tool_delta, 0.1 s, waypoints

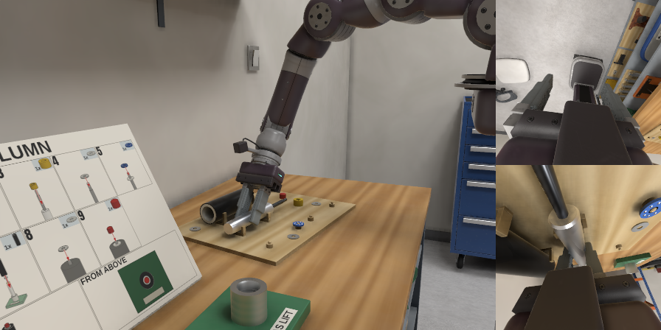R -6 321 889, -32 82 -47, 82 -2 -58, 27. L 583 124 270, 0 100 0, -90 0 44, 94. Base. Camera 356, 0 22 98, 100 2 0

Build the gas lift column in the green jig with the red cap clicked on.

R489500485500499499490 L500500500500500500500 B500500500
